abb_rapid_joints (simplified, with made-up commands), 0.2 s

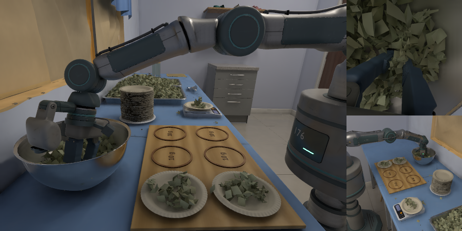R joints -4 85 28 20 59 19, 832 122 31, 13 30 -94, 39 86 33, 23. Torso joints 220. Base. Camera 617 531 342, -6 -94 -33, -100 5 3
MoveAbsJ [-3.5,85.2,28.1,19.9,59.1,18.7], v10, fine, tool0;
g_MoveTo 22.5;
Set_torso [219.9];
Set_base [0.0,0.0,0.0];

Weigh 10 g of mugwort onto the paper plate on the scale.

MoveAbsJ [-3.1,85.6,28.5,20.0,58.9,18.1], v50, fine, tool0;
g_MoveTo 13.9;
Set_base [0.2,-0.2,0.0];
